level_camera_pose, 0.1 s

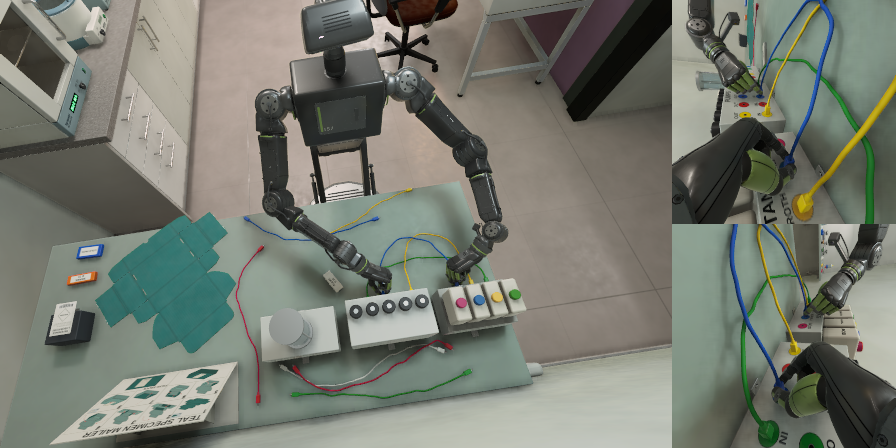R 83 1121 243, 12 73 -67, 99 -1 17, 0, tips 18 39 123, 16 60 125, 7 45 63, -10 43 56, -22 42 50. L 346 1120 276, 4 74 -67, 100 -2 5, 0, tips 18 -38 123, 16 -59 124, 7 -45 63, -10 -43 56, -22 -42 51. Base. Camera 1175, -7 91 42, 100 7 0
R521780311512573433599499517000t500500500i500500500m500500500r500500500l500500500 L586780319504574433600498505000t500500500i500500500m500500500r500500500l500500500 B500500500

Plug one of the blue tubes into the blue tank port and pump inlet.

R519781307511573432599499516000t501525488i505472487r499500500 L588780316505574432600498506000t501476489i505525488m500500501r499501500l500500501
